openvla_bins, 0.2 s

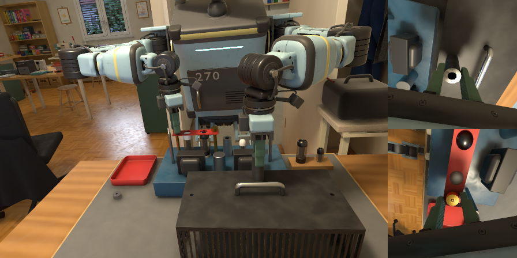R -60 -5 822, 10 91 41, 30 37 -88, 29. L 157 68 600, 10 91 41, -12 42 -90, 28. Base. Camera 691, -9 -91 -41

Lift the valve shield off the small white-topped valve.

128 129 129 128 128 128 67 128 128 128 128 128 128 0 128 128 128
